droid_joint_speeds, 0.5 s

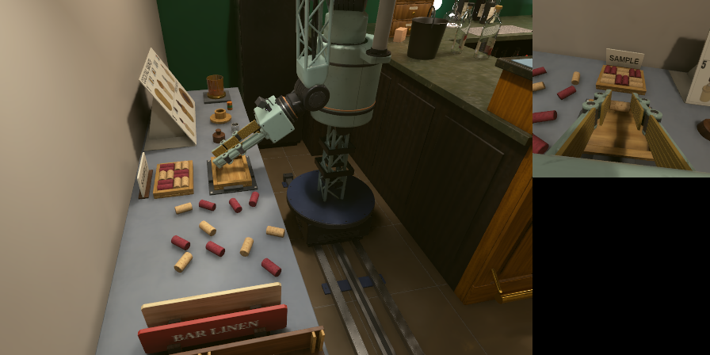R joints -58 62 128 54 -62 10, 606 469 77, 84 -2 -55, -2 -100 0, 45. Torso joints 239. Base. Camera 640 1371 625, -16 -80 -58, -98 20 -1

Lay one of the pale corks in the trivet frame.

[0.00, 0.06, -0.03, -0.02, -0.02, 0.03, 0.78, 0.000, 0.000, 0.000, 0.000]
